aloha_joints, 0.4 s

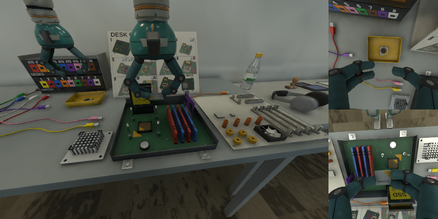R joints 101 40 -84 98 93 -79 -10, 446 -27 114, 1 0 -100, 1 100 0, 27, tips 0 -23 130, 12 22 131, -12 22 131. L joints 91 46 -70 51 -94 84 -62, 647 263 125, 9 1 -100, 6 -100 -1, 33, tips 0 26 130, 12 -24 131, -12 -25 131. Torso joints 467. Base. Head -8 33. Camera 196 -13 236, 83 -12 -54, -14 -99 0
[1.591, 0.800, -1.224, 0.898, -1.641, 1.471, -1.078, 0.26, 0.000, 0.026, 0.130, 0.012, -0.024, 0.131, -0.012, -0.025, 0.131, 1.765, 0.690, -1.468, 1.707, 1.621, -1.383, -0.182, 0.22, 0.000, -0.023, 0.130, 0.012, 0.022, 0.131, -0.012, 0.022, 0.131, 0.467, 0.000, 0.000, 0.000, -0.141, 0.575]

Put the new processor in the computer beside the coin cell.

[1.595, 0.805, -1.223, 0.906, -1.641, 1.473, -1.074, 0.26, 0.000, 0.026, 0.130, 0.012, -0.024, 0.131, -0.012, -0.024, 0.131, 1.758, 0.570, -1.500, 1.610, 1.592, -1.345, -0.160, 0.10, 0.000, -0.013, 0.125, 0.012, 0.014, 0.128, -0.012, 0.014, 0.128, 0.466, 0.000, 0.000, 0.000, -0.141, 0.574]
